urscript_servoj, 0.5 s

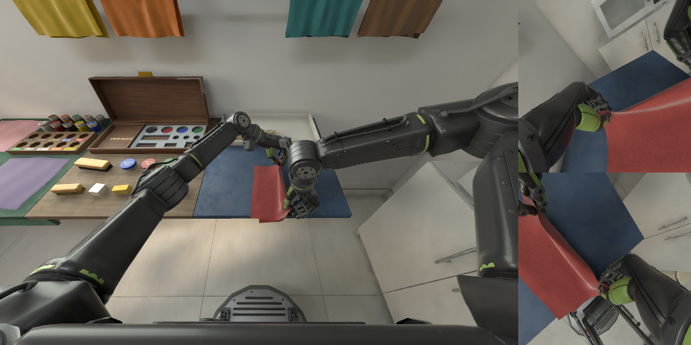R joints 106 30 -118 119 89 -75 158, 378 -92 857, -14 45 -88, 27 -84 -47, 0, tips 15 42 123, 21 55 125, 4 56 125, -12 56 121, -28 53 109. L joints 66 4 -57 48 93 -65 -51, 572 -81 854, -8 -23 -97, -16 96 -22, 0, tips 16 -42 123, 21 -56 126, 4 -56 125, -13 -56 121, -28 -52 110. Torso joints 369. Base. Head 0 49. Camera 102 -1 1335, 66 0 -75, 0 -100 0
servoj([1.8504, 0.5168, -2.0572, 2.0708, 1.5599, -1.3017, 2.7622]) # right
rq_move(255) # right
set_thumb([0.015, 0.042, 0.123]) # right
set_index([0.021, 0.055, 0.125]) # right
set_middle([0.004, 0.056, 0.125]) # right
set_ring([-0.012, 0.056, 0.121]) # right
set_little([-0.028, 0.053, 0.109]) # right
servoj([1.1525, 0.0699, -0.9934, 0.8442, 1.6256, -1.1401, -0.8916]) # left
rq_move(255) # left
set_thumb([0.016, -0.042, 0.123]) # left
set_index([0.021, -0.056, 0.126]) # left
set_middle([0.004, -0.056, 0.125]) # left
set_ring([-0.013, -0.056, 0.121]) # left
set_little([-0.028, -0.052, 0.110]) # left
set_torso([0.369])
set_base([0.000, 0.000, 0.0000])
set_head([0.0017, 0.8499])

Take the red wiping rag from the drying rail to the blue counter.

servoj([1.8054, 0.6386, -2.1227, 2.0976, 1.4585, -1.2466, 2.7132]) # right
set_thumb([0.017, 0.051, 0.119]) # right
set_index([0.021, 0.048, 0.122]) # right
set_middle([0.004, 0.054, 0.124]) # right
servoj([1.1620, -0.0470, -1.0650, 0.6830, 1.6538, -1.0556, -0.9579]) # left
set_thumb([0.017, -0.052, 0.119]) # left
set_index([0.020, -0.048, 0.123]) # left
set_middle([0.004, -0.054, 0.124]) # left
set_ring([-0.012, -0.056, 0.121]) # left
set_base([0.000, 0.000, -0.0001])
